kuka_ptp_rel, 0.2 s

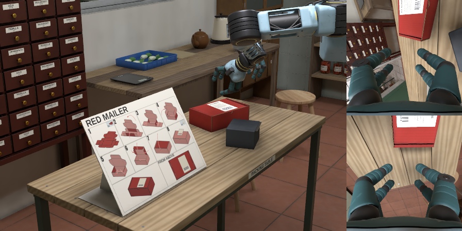R joints 48 64 -60 115 68 -88 77, 425 -278 200, 4 -2 -100, 86 -51 5, 43, tips 19 -29 132, 19 29 131, -19 30 131, -19 -29 132. L joints 88 29 -117 117 22 -53 89, 483 -9 218, 63 -37 -69, -59 35 -73, 48, tips 19 32 131, 19 -32 131, -19 -32 132, -19 32 131. Torso joints 813. Base. Camera 2 1788 739, 34 -88 -33, -94 -35 -1

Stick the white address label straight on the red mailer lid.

END
